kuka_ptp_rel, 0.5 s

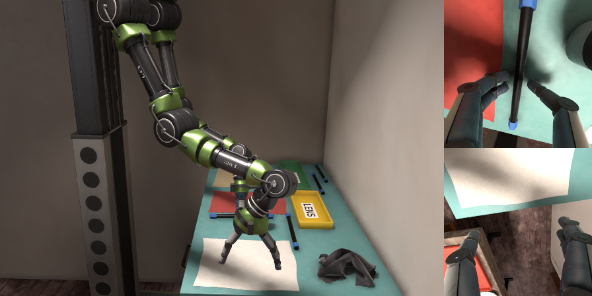R joints 27 24 55 -19 -115 -30, 469 -459 915, 0 0 -100, 100 0 0, 126, tips 0 -75 146, 12 74 147, -12 74 147. L joints -28 3 69 32 -57 110, 418 7 822, -1 14 -99, 11 -98 -14, 30, tips 0 24 146, 12 -23 146, -12 -23 146. Torso joints 826. Base. Camera 492 -1343 1491, -10 95 -28, 99 11 -1

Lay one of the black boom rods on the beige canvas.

R: PTP_REL {A1 -0.02, A2 0.05, A3 -0.08, A4 0.01, A5 0.01, A6 0.03}
L: PTP_REL {A1 -0.01, A2 0.10, A3 -0.32, A4 0.08, A5 0.18, A6 -0.13}
L: GRIP(30.6)
